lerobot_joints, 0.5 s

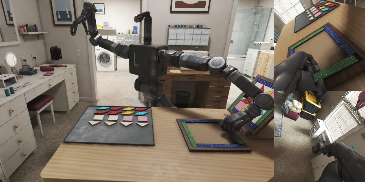R joints 133 69 -68 97 95 -115 29, 341 -392 475, 0 0 -100, 100 0 0, 96, tips 15 -12 123, 21 106 124, 4 106 125, -13 107 122, -28 104 102. L joints 74 90 -114 34 157 -90 -114, 184 709 16, -11 -10 -99, -68 73 1, 9, tips 17 -30 107, 18 -63 109, 7 -44 68, -10 -42 60, -22 -40 54. Torso joints 293. Base. Camera 1059 851 514, -69 -63 -35, -67 74 1
{"right_j1.pos": 133.2, "right_j2.pos": 69.1, "right_j3.pos": -68.0, "right_j4.pos": 96.6, "right_j5.pos": 94.7, "right_j6.pos": -115.3, "right_j7.pos": 28.9, "right_grip.pos": 100, "right_thumb_x.pos": 14.9, "right_thumb_y.pos": -12.0, "right_thumb_z.pos": 123.1, "right_index_x.pos": 21.1, "right_index_y.pos": 105.6, "right_index_z.pos": 124.2, "right_middle_x.pos": 3.9, "right_middle_y.pos": 106.3, "right_middle_z.pos": 125.3, "right_ring_x.pos": -12.5, "right_ring_y.pos": 106.7, "right_ring_z.pos": 121.6, "right_little_x.pos": -28.2, "right_little_y.pos": 104.4, "right_little_z.pos": 102.2, "left_j1.pos": 74.2, "left_j2.pos": 90.4, "left_j3.pos": -113.5, "left_j4.pos": 34.1, "left_j5.pos": 157.4, "left_j6.pos": -90.4, "left_j7.pos": -113.9, "left_grip.pos": 9, "left_thumb_x.pos": 16.9, "left_thumb_y.pos": -29.6, "left_thumb_z.pos": 106.6, "left_index_x.pos": 17.8, "left_index_y.pos": -63.3, "left_index_z.pos": 108.8, "left_middle_x.pos": 6.6, "left_middle_y.pos": -44.0, "left_middle_z.pos": 67.6, "left_ring_x.pos": -10.0, "left_ring_y.pos": -41.9, "left_ring_z.pos": 59.7, "left_little_x.pos": -21.7, "left_little_y.pos": -40.1, "left_little_z.pos": 54.5, "t1.pos": 292.9, "forward.pos": 0.0, "left.pos": 0.0, "turn_left.pos": 0.0}

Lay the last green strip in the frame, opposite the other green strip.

{"right_j1.pos": 133.2, "right_j2.pos": 69.1, "right_j3.pos": -68.0, "right_j4.pos": 96.6, "right_j5.pos": 94.7, "right_j6.pos": -115.3, "right_j7.pos": 28.9, "right_grip.pos": 100, "right_thumb_x.pos": 14.9, "right_thumb_y.pos": -12.0, "right_thumb_z.pos": 123.1, "right_index_x.pos": 21.1, "right_index_y.pos": 105.6, "right_index_z.pos": 124.2, "right_middle_x.pos": 3.9, "right_middle_y.pos": 106.3, "right_middle_z.pos": 125.3, "right_ring_x.pos": -12.6, "right_ring_y.pos": 106.7, "right_ring_z.pos": 121.6, "right_little_x.pos": -28.2, "right_little_y.pos": 104.3, "right_little_z.pos": 102.2, "left_j1.pos": 74.8, "left_j2.pos": 93.5, "left_j3.pos": -112.5, "left_j4.pos": 39.4, "left_j5.pos": 155.4, "left_j6.pos": -88.7, "left_j7.pos": -112.5, "left_grip.pos": 6, "left_thumb_x.pos": 16.6, "left_thumb_y.pos": -31.4, "left_thumb_z.pos": 104.9, "left_index_x.pos": 18.1, "left_index_y.pos": -58.7, "left_index_z.pos": 107.1, "left_middle_x.pos": 6.6, "left_middle_y.pos": -44.0, "left_middle_z.pos": 67.7, "left_ring_x.pos": -10.0, "left_ring_y.pos": -42.0, "left_ring_z.pos": 59.7, "left_little_x.pos": -21.5, "left_little_y.pos": -40.0, "left_little_z.pos": 54.5, "t1.pos": 292.9, "forward.pos": -0.1, "left.pos": 0.1, "turn_left.pos": 0.0}
